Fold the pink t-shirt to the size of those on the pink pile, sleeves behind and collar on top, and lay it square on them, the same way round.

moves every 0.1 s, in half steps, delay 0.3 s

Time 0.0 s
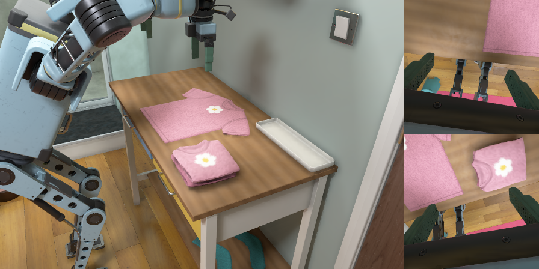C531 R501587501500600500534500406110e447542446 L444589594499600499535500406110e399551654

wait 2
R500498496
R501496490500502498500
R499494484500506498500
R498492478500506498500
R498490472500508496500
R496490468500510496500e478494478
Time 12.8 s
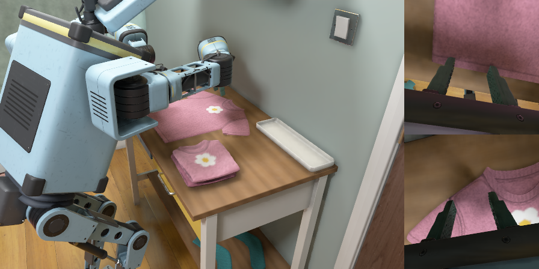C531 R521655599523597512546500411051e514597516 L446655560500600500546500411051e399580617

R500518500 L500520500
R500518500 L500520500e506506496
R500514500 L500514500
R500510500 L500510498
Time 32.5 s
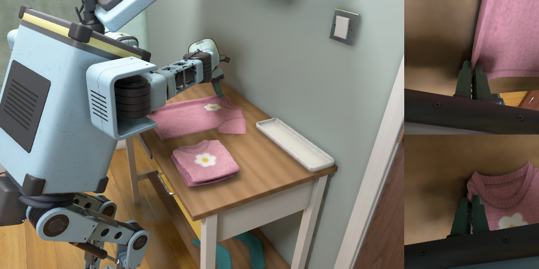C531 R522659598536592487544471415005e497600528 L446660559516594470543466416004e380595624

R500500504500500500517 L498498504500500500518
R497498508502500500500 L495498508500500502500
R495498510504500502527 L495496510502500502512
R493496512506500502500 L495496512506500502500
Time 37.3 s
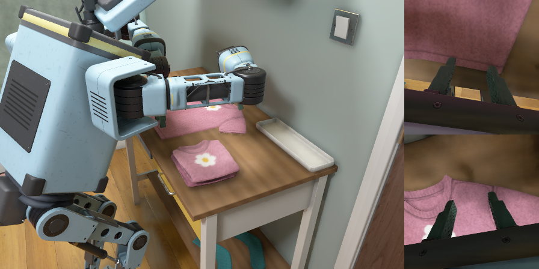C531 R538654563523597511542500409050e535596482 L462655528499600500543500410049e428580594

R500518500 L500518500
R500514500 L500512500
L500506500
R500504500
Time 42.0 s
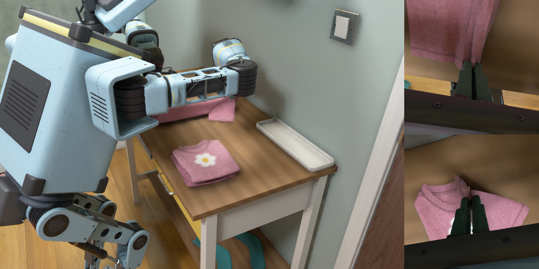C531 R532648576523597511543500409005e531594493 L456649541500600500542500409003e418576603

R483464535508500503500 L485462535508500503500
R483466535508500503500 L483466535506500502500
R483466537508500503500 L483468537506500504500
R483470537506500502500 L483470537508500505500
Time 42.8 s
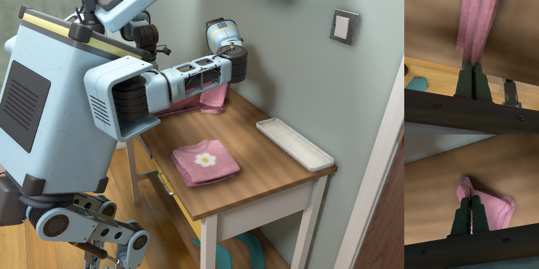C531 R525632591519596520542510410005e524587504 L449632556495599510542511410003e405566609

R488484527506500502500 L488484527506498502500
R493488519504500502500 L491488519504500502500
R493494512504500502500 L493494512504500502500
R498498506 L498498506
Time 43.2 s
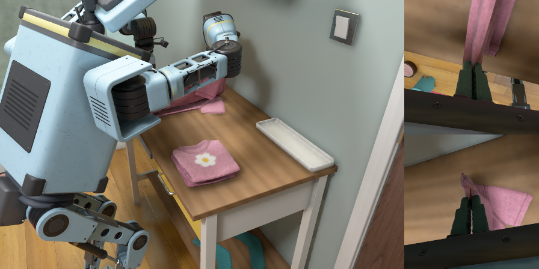C531 R521627598517595525542516410005e520585508 L445627563493599514542515411003e399563612

hold
hold
hold
hold
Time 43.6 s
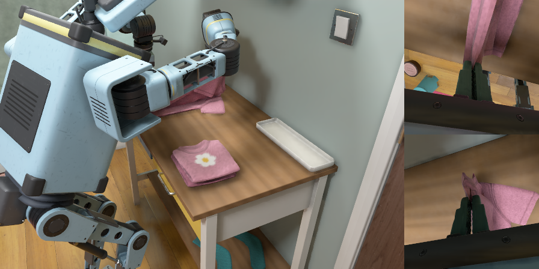C531 R520625601516595526542518411005e519584510 L444626566492598516542518411003e397562612

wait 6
Le504514504
Le505532512
Le507534511
R502502500 L500502500
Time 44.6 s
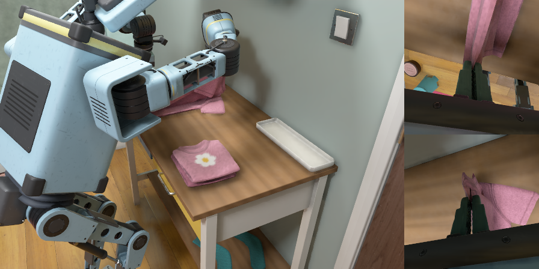C531 R520625601516595526542518411005e519584510 L444626565492598516542518411003e397562612

R502506496 L502506496e504496496
R503512492504500502500 L502512494504500502500
R505516490 L505516490
R507518486504500502500 L507518486504500502500
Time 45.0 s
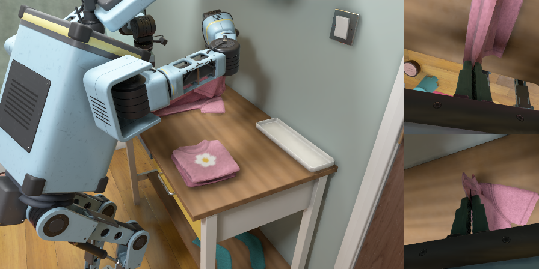C531 R520626601516595526542518411005e519584510 L444626565492598516542518411003e398567614

R509520485506500502500 L507520482504500502500
R512518479 L510518477504500502500
R512514473504500502500 L512514471504500502500
R512512469504500502500 L514514469504500502500
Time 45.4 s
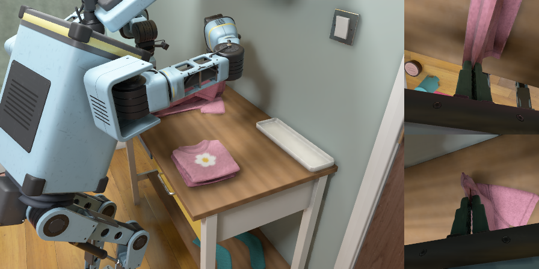C531 R522629598515595529541521411005e522587507 L445630563491598519542521412003e402567612

R514514467504500502500 L514514467504500500500
R516514467 L514514467504500500500
R516514469502500502500 L514514469
R514516473504500502500 L514516471502500502500
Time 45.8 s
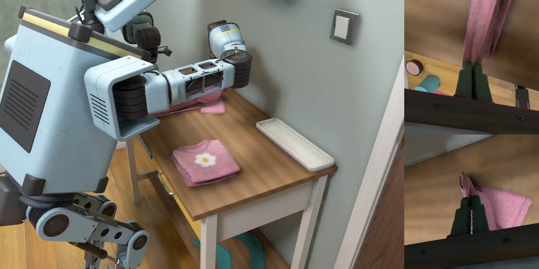C531 R524633592514594532541524412005e527590500 L448633557489597522541524412003e409568607

R512520475e517508463 L512518473504500502500
R512522475504500500500e514506467 L510522475e530506472
R512524475 L510524475502502500500e526504476
R510526477502500502500 L512526477502502500500
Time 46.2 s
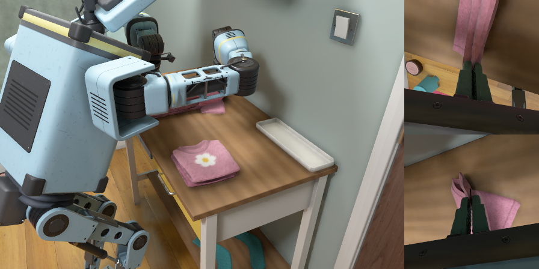C531 R528636586512593534541527413005e531593492 L451637550488596524541527413003e417569602

R510530477502500502500 L512528477502500502500
R512528477504500502500 L510530477502500502500
R512528479 L510530477504500500500
R509530481504500502500 L510528479504500500500
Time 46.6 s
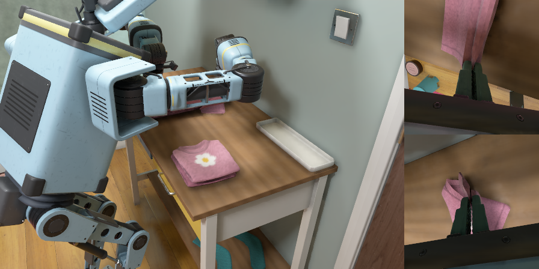C531 R530642580512593536540528413005e534595485 L454642545488596526541529413003e423571596

R509530481 L507528481
R509530481504500502500 L507530482502500502500e522528480
R509528483504500502500 L507530482504500502500e522530480
R507530484504498502500 L507530482504500502500
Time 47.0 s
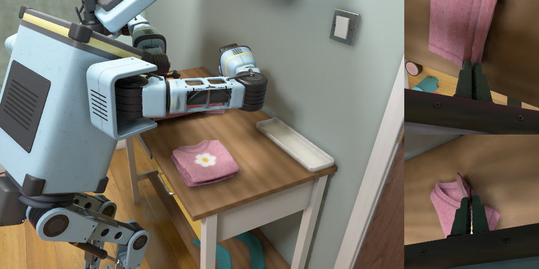C531 R532648575510592538540531414005e536599479 L456649540487595528540531414003e429575590

R507530482504500500500 L507528482504500500500
R507526482 L507524482
R507522484 L507522482
R505516488 L505518488
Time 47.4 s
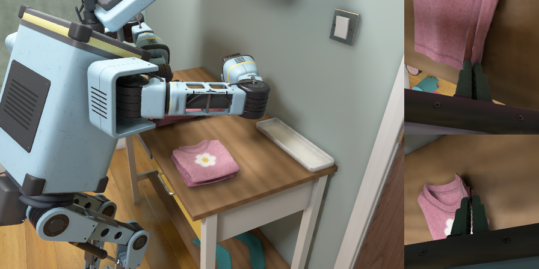C531 R534655572509591540540534415005e537602474 L458655537485594531540534415003e434580586

R505510492 L503512492e504524498
R502506496 L502504496
R502502498
L500500500
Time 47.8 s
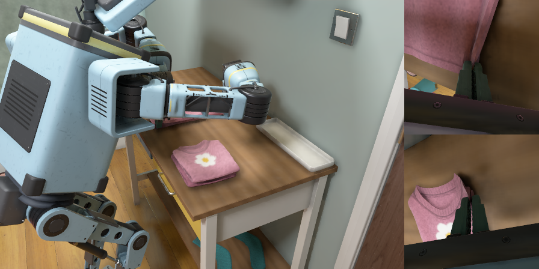C531 R535659568509591541540534415005e537605470 L459660533486594531540535415003e437583582

hold
hold
R500500498500500500510 L500500498500500502510
R502500496500500500517 L502500496500500502519
R504498494498500500500 L505498492498500500500
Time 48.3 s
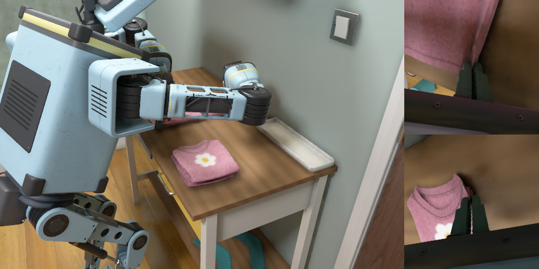C531 R536659568509591541540534415005e537605469 L459660533486594531540534415003e437586582

R505498492496500500527 L505496490496500498510
R505496490496500498500 L505496490496500498500
R505496488494500498533 L505496490494500498510
R505496488494500498500 L505496488492500497500
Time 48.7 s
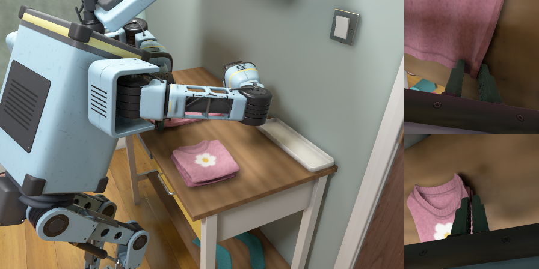C531 R536659567510591540540534415005e538605469 L460660532485594531540534415022e437586582

R503496490494500498505e502484502 L503494490494500496500
R502492494494500498500e502482506 L502492494496500496500
R500488500494500498500e499490510 L502490498494500498503
R500482500492500495500 L500482500492500497500
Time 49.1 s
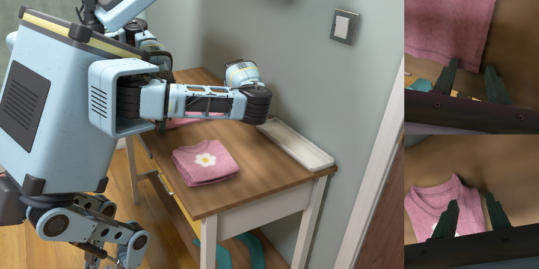C531 R537658565511592537540530413042e538604468 L461659530487596526540530413042e437586582

R500474500490500495505 L500474500490500495500
R500468500488500495500 L500470500488500495500
R500468500486500495500 L500468500488500495504
R500472500488498495500 L500472502490500495500
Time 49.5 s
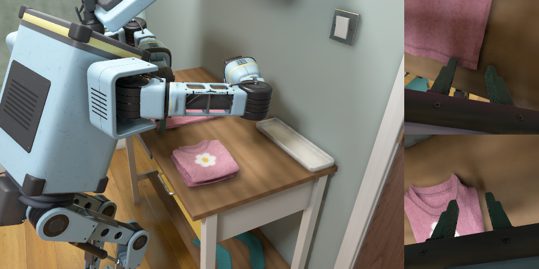C531 R537656564513594532541524412042e538601470 L461656529489597522541525412045e436585584

R500478498492498495503 L502476502492502495500
R496482496496494496500 L502480506492506497500
R492484495496488496500 L503482512494512498503
R488484493496482498500 L504484520496516498500
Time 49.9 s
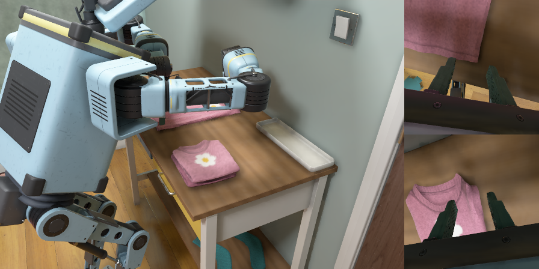C531 R537649564517596524542515411047e537597474 L461650529493599514542516411049e432583589

R484484493498478498503 L504486524496522498500
R483486491498474498500 L504486528496526498500
R479488490496470500500 L506486533496530498500
R477488490496468500500e503488486 L507488537498534498500
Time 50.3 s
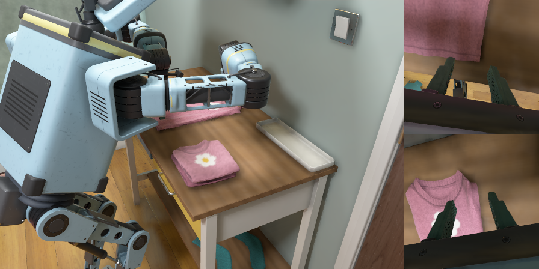C531 R536645563517596522550511414050e537595475 L462646532497599510535510407052e429582594

R475490488498466500500 L509490539498534498503
R475490488498464500500 L509490541498536498500e472496526
R473492488498464500503 L509492541498536498500
R473494488498464498500 L509494539498536498500
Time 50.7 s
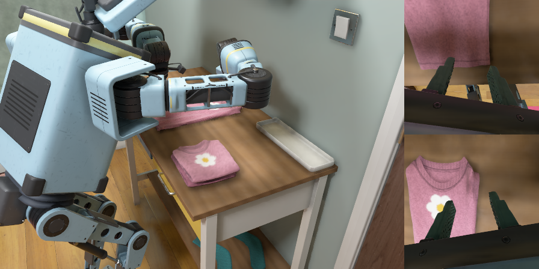C531 R531642561513596524568509427053e538593472 L463643539500600507513507401052e423582600

R473496490496464498500 L511496539498534498500
R475498490496468500500 L511496537498532498500
R475500490498470500500 L512498533496530498500
R475500492498470498500 L514500531496530498500
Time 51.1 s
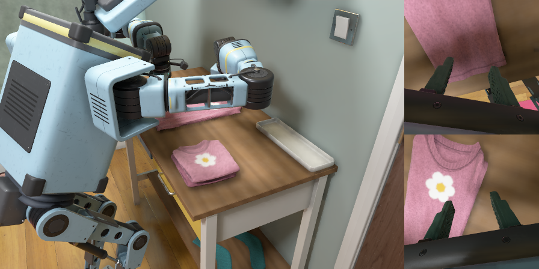C531 R526640558508596526585507448056e538592469 L465641547504600504485505401055e417583606

R475500492496472498500 L516502531496528498500
R474502494496472498500 L518502531496528498500
R472502494498472498500e500496500 L518502531498528498500
R470502494498472500500e500496502 L520504532498530498500
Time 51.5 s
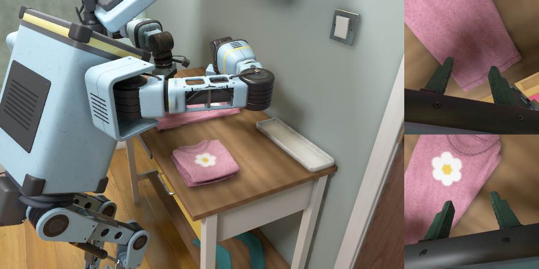C531 R520640556503597525595505470056e538593468 L468640555506600500462503407055e412585610

R472504494496472500500e500498504 L520504534496530498500
R470506496496470498500 L522506534496528498500
R470506498498470498500 L524506534496528496500
R468508496498470498500 L524508532496530498500
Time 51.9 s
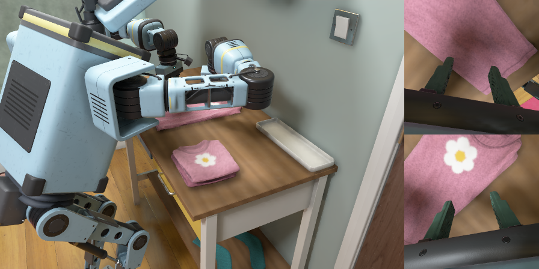C531 R514640555499597523600503491056e538592469 L472641561508600496443501418055e409587612

R468508496496470498500 L526508532496530498500
R468508496496472498500 L528510532496528498500
R468510498498472498500 L526512532496528498500
R472510498498474500500 L524510528498526498500
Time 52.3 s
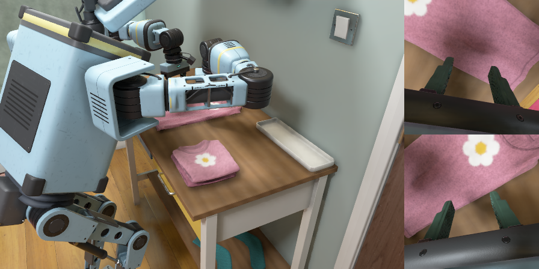C531 R507642554496598521599501514056e538593471 L477642569508599491426500433055e407590614

R476510496498478500500 L522508524498522498500e508502495
R482508497498484498500 L517508517498516498500
R488504499498490498500 L509506511500510498500
R494502502 L504502504500504500500
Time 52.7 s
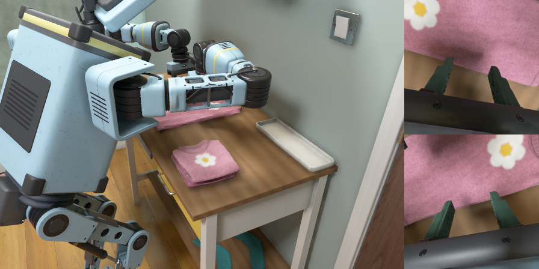C531 R500644553493598517594500535056e537594474 L483644576507599486414499450055e408594613

L502500502
L500500500500500500500
hold
hold
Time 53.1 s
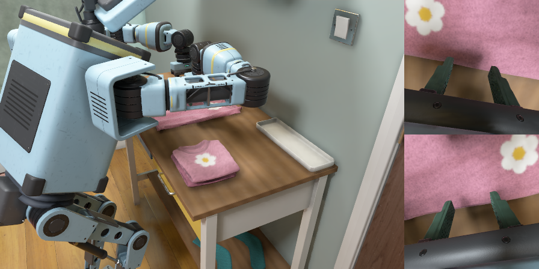C531 R497645553493599516591500542056e537594476 L485645578507599485410500457055e409594612

R500504498 L500506500
R500510498 L500512500
R500520500 L500518498
R500526500 L502524498
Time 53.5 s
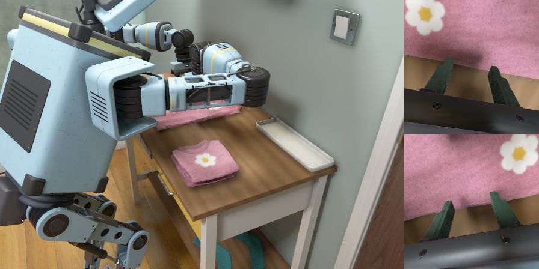C531 R498645553493599516591500542056e537594476 L485645578507599485410500457055e409594612

R500530498e500508498 L502532496
R502534498 L502534496
R502534498 L500534496
R500534498 L500534498
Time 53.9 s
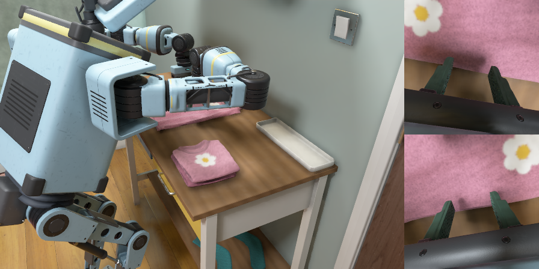C531 R498650553493599516591500542056e537596476 L486650578507599485410500457055e410596612

R500532498 L500532496
R500528498 L502528496
R500520500 L502520498
R500514500 L500514500
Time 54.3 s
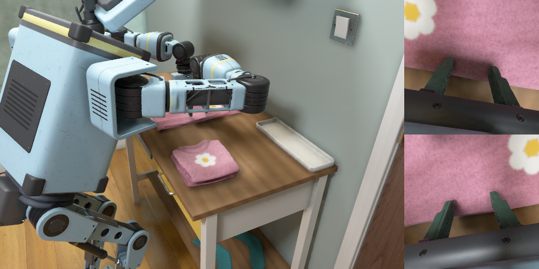C531 R498657552493599515591500542056e537599475 L486658577507599485410500457055e410600611

L500508500
hold
hold
R504504500500500502492 L502508500500500500494
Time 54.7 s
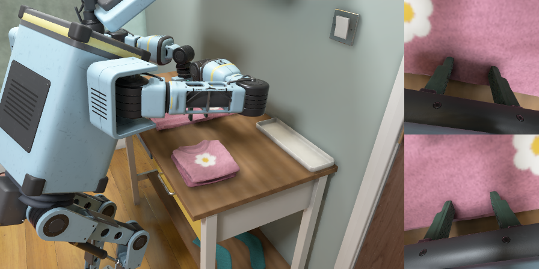C531 R498661552493599516591500542056e537602475 L486661577507599485410500457055e410603611

R506504502500500502490 L504508502500500500490
R506504502500500500495 L506506502
R506504502500500500492 L506508502500500500493
R506504502 L506508504
R506504502500500500496 L506506504500500500496
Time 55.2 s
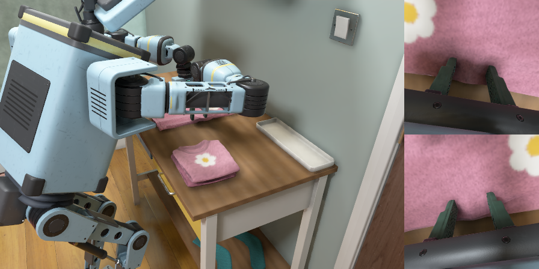C531 R498661552492598516591500542046e537602475 L486661577507599485410500457045e411603611

R508504503 L506508504
R508504503500500500494 L506508504498500500494
R508504505 L506508504
R508504505498500500495 L506508502500500500495
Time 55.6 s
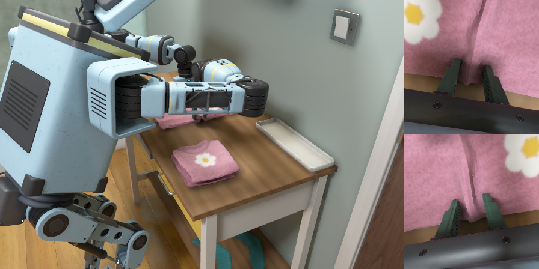C531 R499661553492598516591500542035e537602475 L488661578507599485410500457034e411603610

R508504503 L508508503
R508504503500500500495 L506508504500500500495
R508504503 L506508504
R508504503500500500495 L506508504500500502494
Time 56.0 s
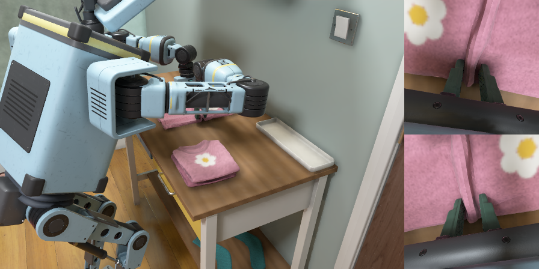C531 R500661554492598516591500543024e537602475 L489661578508598484410500457024e412603610

R508504503 L506508504
R508504503500500500495 L506508504500500500496
R508504505 L506508504e504496498
R508506503 L506508504
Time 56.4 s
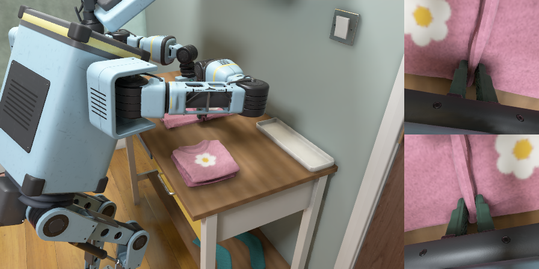C531 R501661554492598516590500543014e537602475 L490661579507599484409500458014e413603609

hold
hold
R502506500498500500497 L502508502500500500496
R502506502498500500497
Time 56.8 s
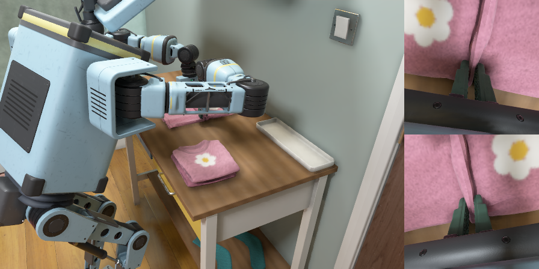C531 R503661555492598516590500543010e537602475 L491661579507599484409500458010e414602609

hold
R504504500
hold
hold
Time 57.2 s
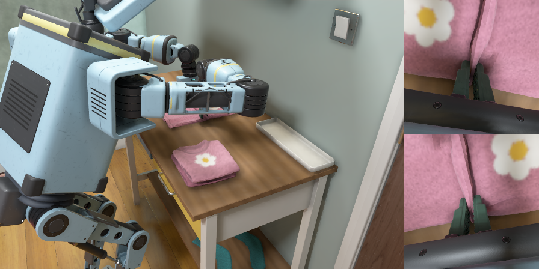C531 R503661555492598516590500543008e537602475 L491661579507598484409500458008e414602609

R502506500
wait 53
R504502502 L504506502
R506498502 L506502502
R508490503 L508494505
R510482505 L510484505
R512474507e502480500 L512474505
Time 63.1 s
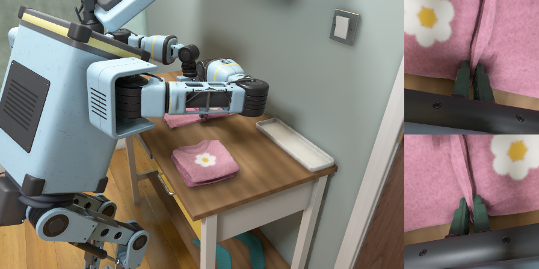C531 R503661555492598515590500543008e537602475 L491661579507599484409500458008e414602608

R514468507 L514468507
R514464507 L516466507
R516462507 L516464507
R518460507 L516460507
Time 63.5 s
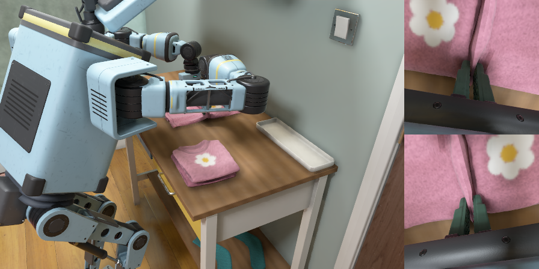C531 R505656556492599515590500543008e537600475 L494657580507598484409500458007e415600608

R516458507 L516456507
R517456509 L517454509
R519450509 L519452509
R519450509 L519452509e519468483
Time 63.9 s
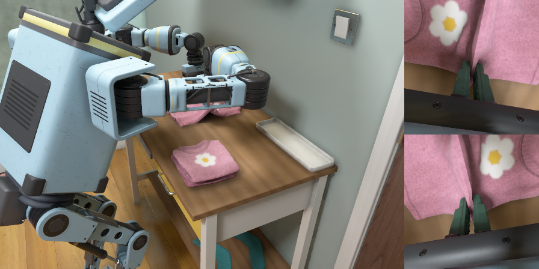C531 R509648557492599515590501543008e537596476 L497648582507598484409500458007e418597606

R518450507 L518450507
R514450507 L516450507
R512450505e498472502 L512450505
R508448505e496468506 L508448503500498500500
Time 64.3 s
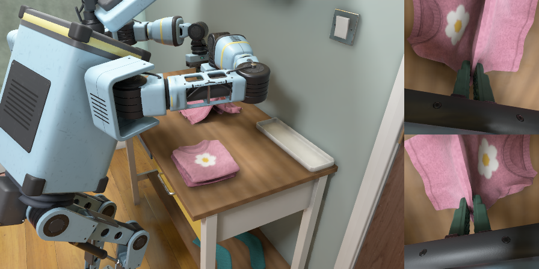C531 R513637559492598515590500543008e537591477 L501637584507598484409500458007e421591603

R506446502 L504448502
R506446504500498500500 L504446502500498500500
R506450502500496500500 L502450502500496502500
R506452502500496500500 L502450500500494500500
